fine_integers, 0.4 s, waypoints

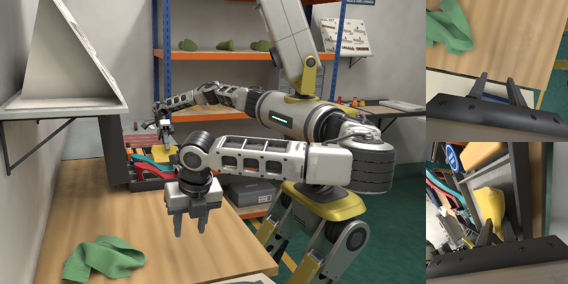R 281 -580 38, 7 68 -73, -8 -72 -69, 20. L 471 198 123, -3 -29 -96, -99 10 0, 43. Base. Camera 710 824 531, -40 -87 -30, -91 41 2
28148,-58034,3824,-23805,1321,-461,1980,47084,19835,12278,19483,-21577,2904,4251,0,0,0

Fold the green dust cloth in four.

28038,-59047,5524,-23807,1326,-456,1979,47075,19835,12253,19463,-21600,2921,4251,7,0,0
